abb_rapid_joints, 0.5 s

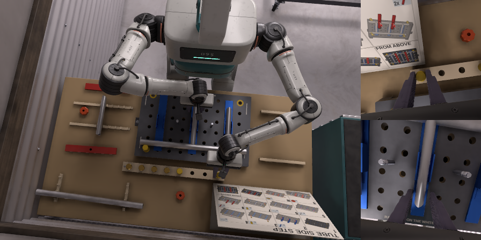R joints 119 14 -110 123 -72 65 101, 292 -23 879, 0 0 -100, -1 -100 0, 42. L joints 93 26 -92 91 75 -80 -114, 571 96 885, 34 0 -94, -1 -100 0, 24. Torso joints 293. Base. Camera 649 -53 2110, -24 -3 -97, -8 100 -1
T_ROB_R: MoveAbsJ [118.7,13.9,-110.4,122.9,-71.8,65.2,100.7], vmax, fine, tool0;
T_ROB_R: g_MoveTo 41.7;
T_ROB_L: MoveAbsJ [93.2,26.1,-92.4,91.0,74.7,-80.4,-114.4], vmax, fine, tool0;
T_ROB_L: g_MoveTo 24.2;
Set_torso [293.0];
Set_base [0.0,0.0,0.0];

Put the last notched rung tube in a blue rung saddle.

T_ROB_R: MoveAbsJ [122.9,21.6,-106.6,126.1,-66.2,70.3,96.6], vmax, fine, tool0;
T_ROB_L: MoveAbsJ [93.3,26.1,-92.4,91.0,74.7,-80.5,-114.3], vmax, fine, tool0;
T_ROB_L: g_MoveTo 0.0;
Set_base [-0.1,0.0,0.0];
